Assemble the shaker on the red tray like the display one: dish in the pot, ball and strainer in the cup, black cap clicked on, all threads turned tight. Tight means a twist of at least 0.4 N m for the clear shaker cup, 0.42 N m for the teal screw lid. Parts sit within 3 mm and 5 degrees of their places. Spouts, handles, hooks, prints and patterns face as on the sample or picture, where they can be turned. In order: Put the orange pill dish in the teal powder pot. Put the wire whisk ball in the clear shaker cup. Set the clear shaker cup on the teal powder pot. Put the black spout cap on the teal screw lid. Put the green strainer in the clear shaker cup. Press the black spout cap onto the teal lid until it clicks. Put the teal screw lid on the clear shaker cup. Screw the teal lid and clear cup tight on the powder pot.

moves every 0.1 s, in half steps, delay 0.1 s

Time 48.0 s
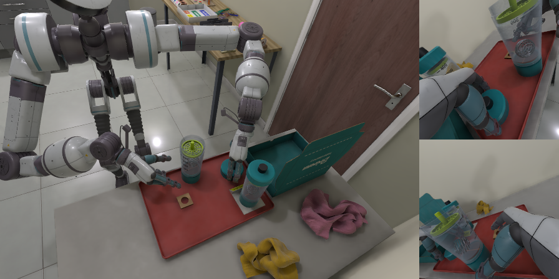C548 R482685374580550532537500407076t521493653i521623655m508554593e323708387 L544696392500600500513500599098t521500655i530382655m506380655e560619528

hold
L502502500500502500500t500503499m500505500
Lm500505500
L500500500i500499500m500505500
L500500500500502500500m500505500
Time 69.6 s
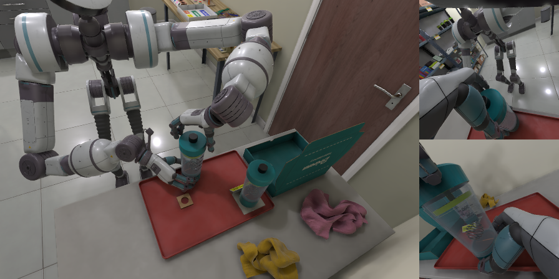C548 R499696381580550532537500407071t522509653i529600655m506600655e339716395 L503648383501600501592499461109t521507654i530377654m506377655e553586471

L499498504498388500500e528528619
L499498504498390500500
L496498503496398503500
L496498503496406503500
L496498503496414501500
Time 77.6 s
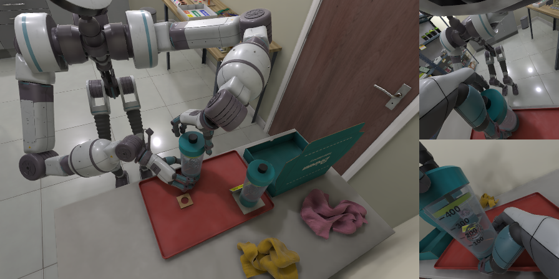C548 R499696381580550532537500407071t521509653i530600655m506600654e339716395 L502648383501600501583499445110t521507653i530377655m506376654e551583466

L501498504498388502500
L499500504498388502500
L499498504498390502500
L496498503496400503500
L496498503496408501500e509524588
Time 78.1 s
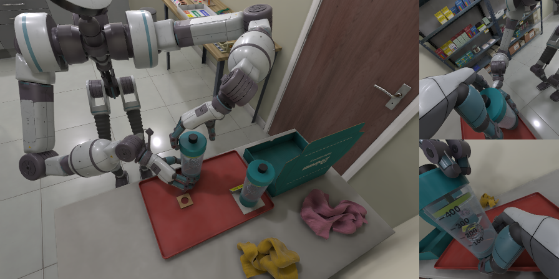C548 R499696381580550532537500407071t521509653i530600655m506600654e339716395 L502648384501600502593498537109t521506653i530377655m506377654e558587493

L496500501496416501500
L498500500498422500500
L498500500498426500500
L496500501498428500500
L496500501498428500500
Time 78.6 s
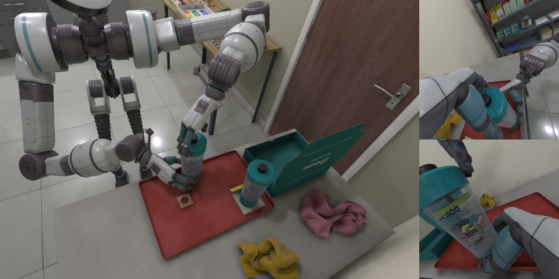C548 R499696381580550532537500407071t521509653i530600655m506600654e339716395 L502648384500600501546499589109t521506653i530377655m506377654e558589509

L498500500498428498500e493480507
L498500498498428498500
L498502498498426498500e487460476
L497500496500422498500e494470458
L497500496500418498500e490466437
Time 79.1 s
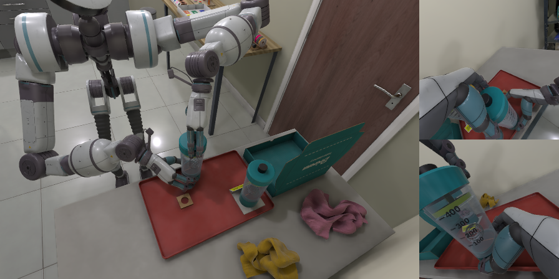C548 R499696381580550532537500407071t521509653i530600655m506600654e339716395 L501648384499600500484500599109t521506653i530377655m506377654e556583510

L497502496500412498500
L497500496500410498500e463420405
L495500497502412498500
L497500496502410498500e450426392
L499500496502406498500i500501500m500501500e449442386
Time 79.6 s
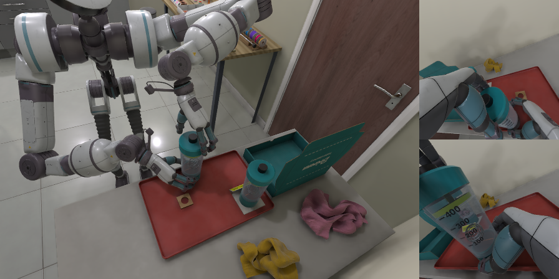C548 R499696381580550532537500407071t521509653i530600655m506600654e339716395 L501648384499600500420499560109t521506653i530377655m506377654e551569491

L501502496504400497500t500496500i500504500m500504500
L501502496504394497500t500495500i500505500m500505500e443458387
L499500496504404497500i500505500m500505500
L500500498504420497500t500496500i500505500m500505500
L500500500502450498500t500496500i500505500m500505500
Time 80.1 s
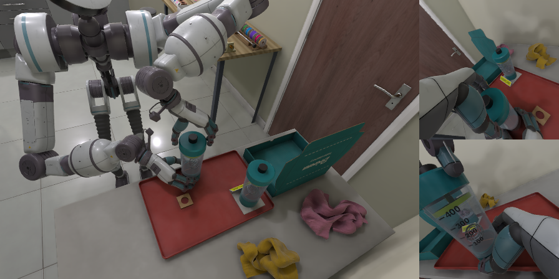C548 R499696381580550532537500407071t521509653i530600655m506600654e340716395 L501648383499600499402499479098t521501653i530383655m506383654e538557466

L500500500502482500500t500496500i500505500m500505500
L500500500502502500500t500501500i499500500m500505500
L500500500502508500500m500505500
L500500500500510500500t500497500i500502500m500501500
L500500500500510500500t500488501i500508501m500502500e510508508
